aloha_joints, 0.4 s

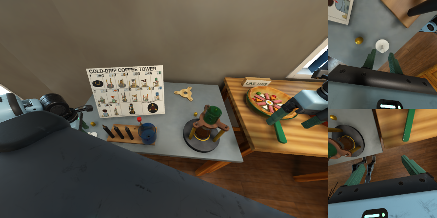R joints 124 56 -95 104 -82 93 -145, 483 -300 1042, 0 0 -100, 24 -97 0, 104. L joints 118 104 -123 122 74 -68 -27, 269 505 833, 0 0 -100, -75 -66 0, 36. Torso joints 449. Base. Head 20 52. Camera 159 26 1357, 58 21 -78, 34 -94 0
[2.061, 1.812, -2.153, 2.124, 1.285, -1.191, -0.480, 0.33, 2.162, 0.971, -1.661, 1.818, -1.430, 1.627, -2.536, 0.95, 0.449, 0.000, 0.000, 0.000, 0.352, 0.901]

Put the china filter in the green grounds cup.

[1.979, 1.753, -2.176, 2.082, 1.258, -1.081, -0.444, 0.33, 2.162, 0.971, -1.660, 1.817, -1.429, 1.628, -2.537, 0.95, 0.449, 0.000, 0.000, 0.000, 0.352, 0.901]
